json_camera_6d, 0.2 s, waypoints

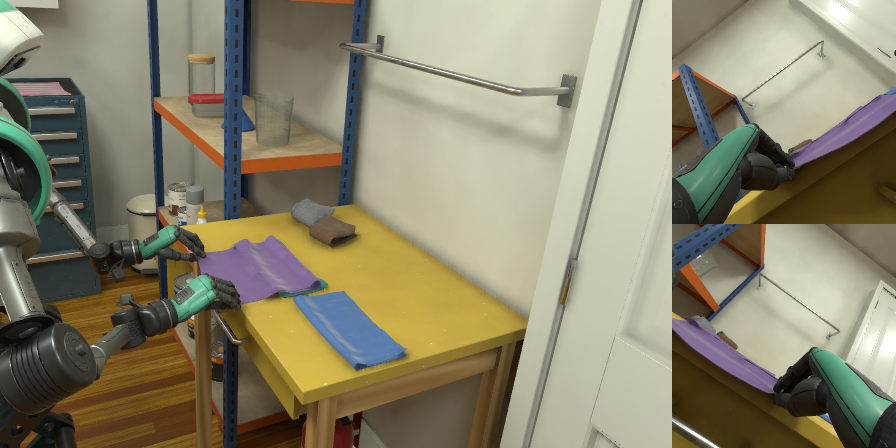R -225 162 1266, 64 32 69, 47 -88 -3, 0, tips 15 38 126, 22 51 126, 4 50 126, -13 47 122, -28 49 110. L -333 75 1455, 77 39 50, -53 84 16, 0, tips 15 -38 126, 22 -51 126, 4 -50 126, -13 -47 122, -28 -49 109. Base. Camera 1515, 7 -92 -38
{"right": {"position": [-0.225, 0.162, 1.266], "rotation": [-0.603, -0.346, 0.719, 0.472, -0.881, -0.028], "gripper": 0.000, "thumb": [0.015, 0.038, 0.126], "index": [0.022, 0.051, 0.126], "middle": [0.004, 0.050, 0.126], "ring": [-0.013, 0.047, 0.122], "little": [-0.028, 0.049, 0.110]}, "left": {"position": [-0.333, 0.075, 1.455], "rotation": [0.358, 0.383, -0.851, -0.526, 0.836, 0.155], "gripper": 0.000, "thumb": [0.015, -0.038, 0.126], "index": [0.022, -0.051, 0.126], "middle": [0.004, -0.050, 0.126], "ring": [-0.013, -0.047, 0.122], "little": [-0.028, -0.049, 0.109]}, "base": [0.000, 0.000, 0.000]}

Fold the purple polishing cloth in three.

{"right": {"position": [-0.227, 0.162, 1.266], "rotation": [-0.603, -0.346, 0.719, 0.472, -0.881, -0.027], "gripper": 0.000, "thumb": [0.017, 0.061, 0.117], "index": [0.020, 0.039, 0.122], "middle": [0.005, 0.045, 0.123], "ring": [-0.013, 0.048, 0.122], "little": [-0.028, 0.048, 0.110]}, "left": {"position": [-0.335, 0.075, 1.455], "rotation": [0.358, 0.383, -0.851, -0.526, 0.836, 0.155], "gripper": 0.000, "thumb": [0.016, -0.053, 0.121], "index": [0.021, -0.044, 0.123], "middle": [0.005, -0.045, 0.124], "ring": [-0.013, -0.048, 0.122], "little": [-0.028, -0.049, 0.109]}, "base": [0.000, 0.000, 0.000]}
